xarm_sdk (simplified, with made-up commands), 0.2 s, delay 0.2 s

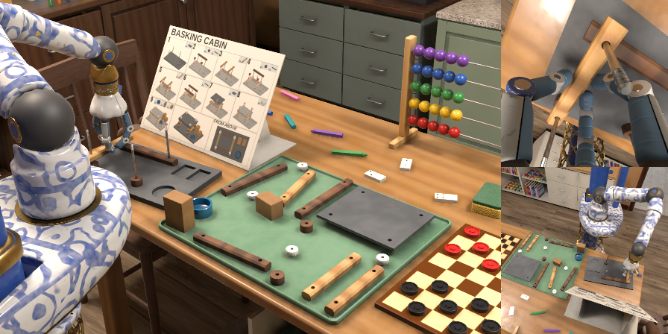R 486 187 57, 0 5 -100, -20 -98 -5, 21, tips 0 -24 147, 13 10 145, -12 10 145. Base. Camera -786 -801 840, 79 37 -48, 41 -91 -4
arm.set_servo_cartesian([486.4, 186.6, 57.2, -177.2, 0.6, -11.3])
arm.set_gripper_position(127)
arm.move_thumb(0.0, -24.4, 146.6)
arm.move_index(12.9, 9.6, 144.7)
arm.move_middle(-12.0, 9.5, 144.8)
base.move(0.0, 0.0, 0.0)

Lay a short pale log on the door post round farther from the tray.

arm.set_servo_cartesian([486.7, 186.6, 49.5, -177.1, 0.4, -11.3])
arm.set_gripper_position(145)
arm.move_thumb(0.0, -25.5, 146.9)
arm.move_index(15.0, 10.7, 144.7)
arm.move_middle(-13.4, 10.5, 145.0)
